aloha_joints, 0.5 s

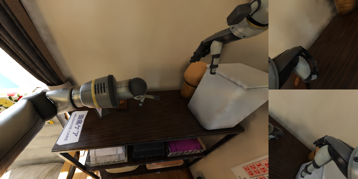R joints 104 66 -39 125 -101 105 -130, 547 -271 293, 0 0 -100, 100 0 0, 81, tips 13 -10 103, 18 89 104, 3 90 105, -11 90 102, -24 88 86. L joints 100 16 -85 104 42 -82 73, 625 -84 46, 1 0 -100, -96 27 -1, 9, tips 14 -24 90, 15 -54 92, 6 -37 55, -8 -35 48, -18 -35 43. Torso joints 170. Camera 276 -8 416, 78 -8 -62, -10 -99 0
[1.741, 0.284, -1.480, 1.822, 0.727, -1.438, 1.266, 0.12, 0.014, -0.024, 0.090, 0.015, -0.054, 0.092, 0.006, -0.037, 0.055, -0.008, -0.035, 0.048, -0.018, -0.035, 0.043, 1.815, 1.154, -0.680, 2.185, -1.755, 1.836, -2.275, 1.00, 0.013, -0.010, 0.103, 0.018, 0.089, 0.104, 0.003, 0.090, 0.105, -0.011, 0.090, 0.102, -0.024, 0.088, 0.086, 0.170]

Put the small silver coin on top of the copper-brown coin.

[1.716, 0.480, -1.464, 1.837, 0.717, -1.418, 1.289, 0.00, 0.014, -0.027, 0.089, 0.016, -0.050, 0.090, 0.006, -0.037, 0.055, -0.008, -0.035, 0.049, -0.018, -0.034, 0.044, 1.815, 1.153, -0.681, 2.185, -1.756, 1.836, -2.275, 1.00, 0.013, -0.010, 0.103, 0.018, 0.089, 0.104, 0.003, 0.090, 0.105, -0.011, 0.090, 0.102, -0.024, 0.088, 0.086, 0.170]
